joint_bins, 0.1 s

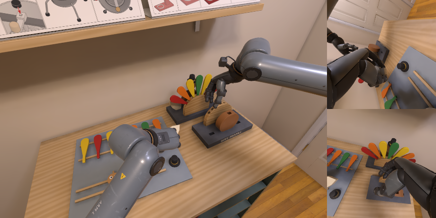R joints 53 74 -44 111 77 -72 66, 601 -217 208, -19 35 -92, 95 -17 -26, 41, tips 17 18 124, 26 75 125, 6 76 125, -13 40 67. L joints 26 34 -34 125 49 -68 -44, 527 7 130, 53 -8 -85, 8 100 -4, 8, tips 16 -29 123, 25 -63 124, 6 -45 64, -14 -43 57. Torso joints 708. Camera 195 109 592, 73 -22 -64, -33 -94 -5

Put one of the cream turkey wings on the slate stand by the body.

135 121 128 120 137 119 136 109 128 128 128 128 128 128 128 128 128 128 128 128 132 126 124 126 124 134 119 0 128 128 128 128 128 128 128 128 128 128 128 128 127
